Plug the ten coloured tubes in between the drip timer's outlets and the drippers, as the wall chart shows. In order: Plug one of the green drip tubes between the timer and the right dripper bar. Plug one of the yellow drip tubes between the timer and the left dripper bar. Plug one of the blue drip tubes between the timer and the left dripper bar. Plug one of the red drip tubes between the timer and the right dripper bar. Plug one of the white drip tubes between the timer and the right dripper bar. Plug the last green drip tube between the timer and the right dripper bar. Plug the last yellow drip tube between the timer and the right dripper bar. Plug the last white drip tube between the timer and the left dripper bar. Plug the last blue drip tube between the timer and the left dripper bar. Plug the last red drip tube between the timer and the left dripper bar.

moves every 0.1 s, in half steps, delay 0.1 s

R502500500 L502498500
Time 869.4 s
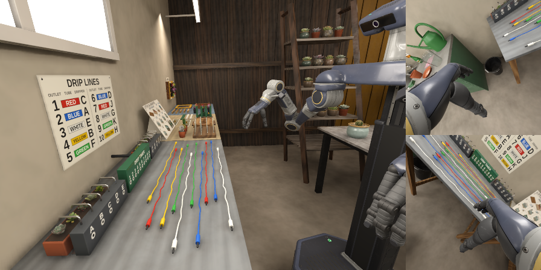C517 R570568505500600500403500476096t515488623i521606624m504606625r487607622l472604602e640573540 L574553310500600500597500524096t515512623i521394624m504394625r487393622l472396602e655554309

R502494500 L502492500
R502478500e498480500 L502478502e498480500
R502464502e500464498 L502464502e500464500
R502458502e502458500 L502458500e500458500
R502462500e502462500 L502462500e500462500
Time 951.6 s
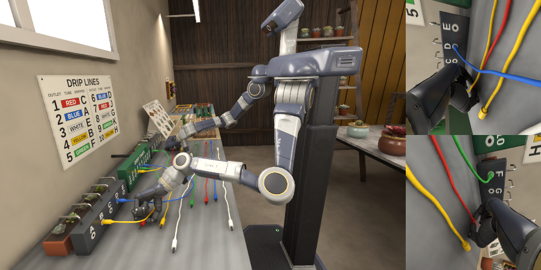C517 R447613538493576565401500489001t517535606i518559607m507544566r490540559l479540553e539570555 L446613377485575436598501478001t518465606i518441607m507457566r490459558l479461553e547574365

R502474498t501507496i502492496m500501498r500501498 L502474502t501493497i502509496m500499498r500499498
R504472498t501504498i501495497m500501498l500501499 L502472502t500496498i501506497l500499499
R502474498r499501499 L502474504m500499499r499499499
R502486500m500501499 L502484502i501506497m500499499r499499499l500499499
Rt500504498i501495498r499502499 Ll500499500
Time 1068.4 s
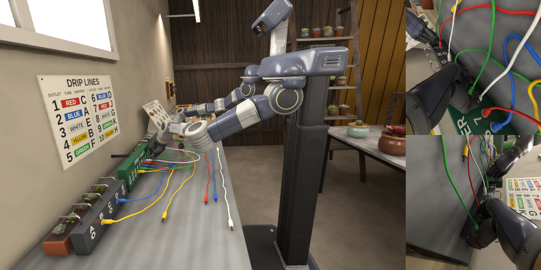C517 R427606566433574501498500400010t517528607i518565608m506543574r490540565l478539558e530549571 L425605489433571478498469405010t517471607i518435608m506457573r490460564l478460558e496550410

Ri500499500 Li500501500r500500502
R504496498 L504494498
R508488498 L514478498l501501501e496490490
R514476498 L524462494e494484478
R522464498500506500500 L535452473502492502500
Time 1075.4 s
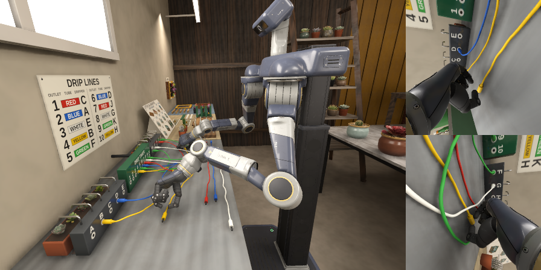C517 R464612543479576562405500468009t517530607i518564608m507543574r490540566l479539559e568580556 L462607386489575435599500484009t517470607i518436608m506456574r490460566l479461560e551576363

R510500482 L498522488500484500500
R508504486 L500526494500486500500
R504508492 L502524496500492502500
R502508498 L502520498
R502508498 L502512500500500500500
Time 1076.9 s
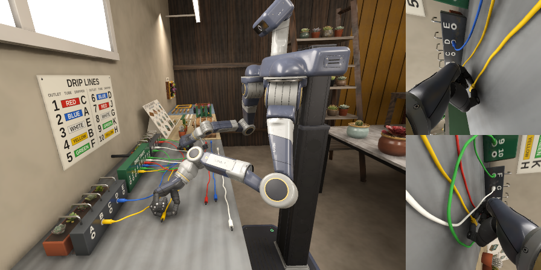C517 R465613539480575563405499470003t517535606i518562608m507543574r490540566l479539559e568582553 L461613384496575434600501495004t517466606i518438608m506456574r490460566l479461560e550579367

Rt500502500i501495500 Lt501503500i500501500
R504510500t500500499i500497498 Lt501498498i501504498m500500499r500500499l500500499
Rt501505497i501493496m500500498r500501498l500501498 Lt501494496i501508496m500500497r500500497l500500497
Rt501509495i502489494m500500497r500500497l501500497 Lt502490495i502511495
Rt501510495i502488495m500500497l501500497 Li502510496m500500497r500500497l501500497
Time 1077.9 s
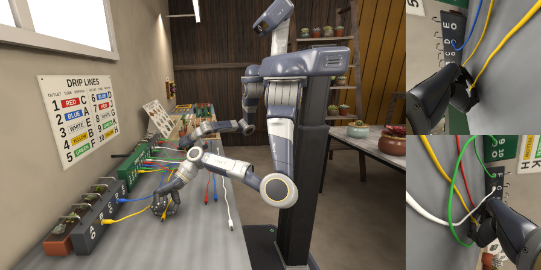C517 R466613539480575563405499470000t517536605i518560607m507543568r491540561l479539555e568582553 L461613384496575434600501496001t518465605i519441607m507456568r490460560l479460554e550579367

R504494498m500500497r499501497l500501498 L504492502t501490495m500500497r500499498l500499498
R502484498 L502484502
R502474498t501506497i501492497m500501497 L502476502t501492496i501510495m500500497r500499498l500499499
R502472498t501503498i501495498r500501499l500501499 L502474504t501495498i500506497m500499498l500499499
R502476496t501504498 L502474504t501496498r499499499
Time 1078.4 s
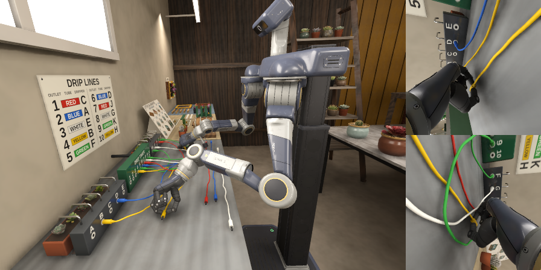C517 R466611538480576563405500470000t517536606i518559607m507543564r490540557l479540552e567582554 L462611384497575434600500496001t518465606i519441607m507456565r490459558l479459552e549579366

R502486498i501495498m500501499r500501499l500501499 L502484500
Rr500502499 L502494500t500496498i501505498r500498499
hold
hold
hold
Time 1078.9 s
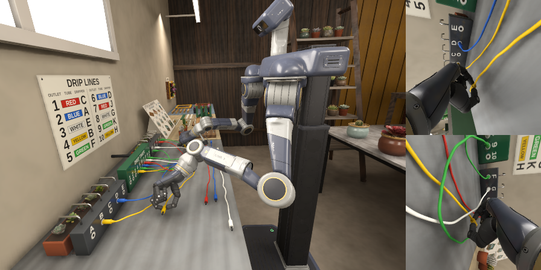C517 R466607538480575563405500470002t518535606i518559608m507545562r490543556l478542551e566582554 L462607385497576435600500495002t518465606i519442608m507455563r490457556l478459551e548578366

hold
hold
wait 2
R500496508500496498500t501508497i502492496m500500501 L496484522498504500500t500493497i501507496r499500500
R496494516502492494500t501509496i502490495 L489468544498510498500t500491496i501509495e458490503
R490492522506484488500 L483460564496520498500t501490496i502510495e444484505
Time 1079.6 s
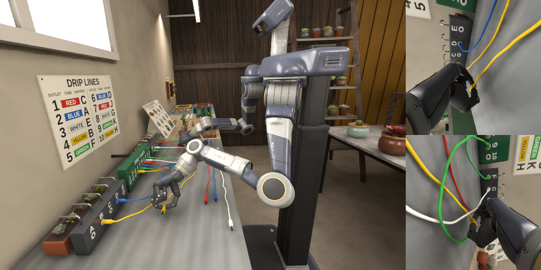C517 R466607538480575563405501469002t518535606i519559608m507545562r490543556l478542551e566581555 L461606386496575434600500494002t518465606i519442608m507455563r490457556l478459551e547578367

R486490524508476484500t501510495 L480458578494528496500t501490495e440482509
R484488522508474482500 L480464586494534494500e440480513
R484488520508474484500t501511494i501489493 L482472588494536494500i501510494e442480517
R482486514510472486500 L484480584494536496500t501489494i500511493e448482519
R480486510510470486500t501513493i503487492 L484486582496534496500t501490495i500510494e452482519
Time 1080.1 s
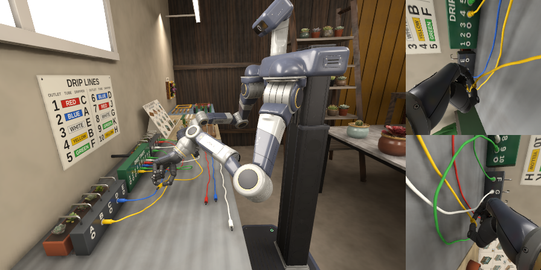C517 R462604544478574564415517451002t518535606i518559608m507545563r490543556l478542551e559572566 L455596408482572433595495468001t518465606i520442608m507455563r489457556l478459551e531573369

R478486506508472490500t501510495i502490495m500500499 L486490580496534496500
R478488504506472492500t501512493i502488493 L490492578494536496500t501489494
R480488500506472494500t501514492i503486491e479458526 L490492576494536496500t502487493i503513492
R480488498506472496500t501512494i503488493 L490494576496536494500t501489494i502511493
R480492498502472500500 L490496576496536494500t502487493i503513492
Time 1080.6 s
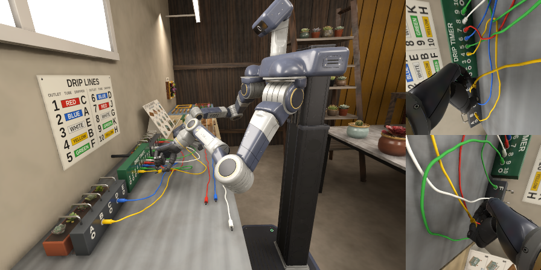C517 R455601546468571562433529432002t518535606i518559608m507545562r490543556l478542551e552560574 L450593430463570438579488440002t518465606i518442608m507455563r489457556l478459551e519568376

R478494498500470500500t501511494i501489493 L492496576494536496500t502485492i503514491e462476525
R480494498498470502500t501512493i499487492 L492496576494536496500t502483490i504516489e462474525
R478494494494470504500t502510495i500489493 L492498576496536496500t502481488i504518488e467476529
R478496494492472504500t502513493i502487492 L492498576496534496500t502479486i504519486
R478496494490470506500t502511494i501489493 L492498578496534496500
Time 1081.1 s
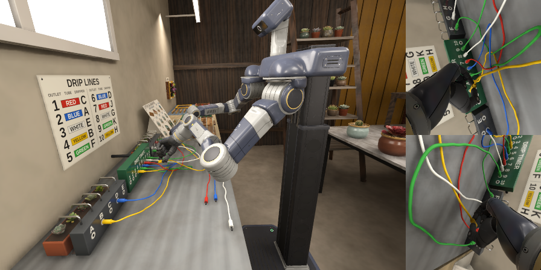C517 R448600545451571550454528416001t517535606i519558608m507545562r490543556l478542551e550552579 L446593452447569450553480418002t518465606i518442608m507455563r489457556l478459551e509562383

R478500494486470506500t502510495i501490494 L490498580494536494500
R476502494484470506500t501511494i502489494 L490498582494536494500t503479487i504520486
R474502495482470504500i502490494 L490500586496536496500
R474504493480470504500t501510494 L488504588496536496500e471468555
R476508490480470504500 L482506590496534496500
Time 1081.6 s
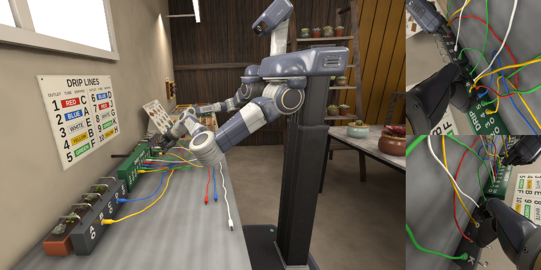C517 R440600543437574525478515404002t518535607i518558608m507545562r490543556l478542551e548551579 L443593476437569465523473406001t518465607i519442608m507455563r489457556l478459551e500555396

R474510491480472504500 L478512588496532496500
R476510492486482504500 L469532565498522496500
R478512494492490502500e468504485 L461550535500512498500
R484510494e474496491 L460548511
R490506496e482498492 L468536499
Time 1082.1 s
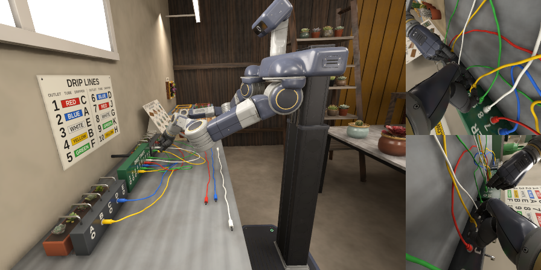C517 R433604541432574501498500400002t518535606i518558608m507545562r490543556l478542551e541557573 L435600497432570478499469405001t518465607i519442608m507455563r489457556l478459551e496550412

R496502498e490502494 L484520496
Lt502481488i504518487
Lt501485491i503515490m500499499r500499499l500499499
Lt501490494i502511493
Lt501490495i502510494m500500499
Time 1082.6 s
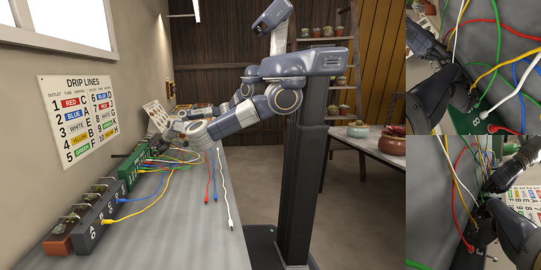C517 R431605541432574501499500400002t518535606i518558608m507545562r490543556l478542551e539557572 L430605497432570478499469405002t518465607i518442608m507455563r490457556l478458551e497551415

hold
Ll500500501
hold
hold
hold
hold
